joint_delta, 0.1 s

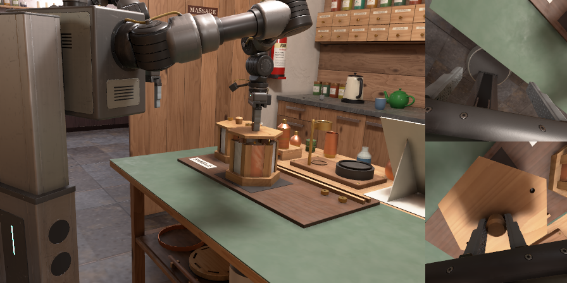R joints 112 43 -120 104 -71 12 24, 517 -339 1006, 0 0 -100, 82 57 0, 30. L joints 126 -5 -104 128 -55 18 -136, 317 -4 1076, 0 0 -100, 0 -100 0, 110. Torso joints 777. Base. Camera -670 -883 1252, 83 50 -23, 52 -85 3

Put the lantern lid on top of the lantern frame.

R492501499501504493501470 L500500500500500500501500
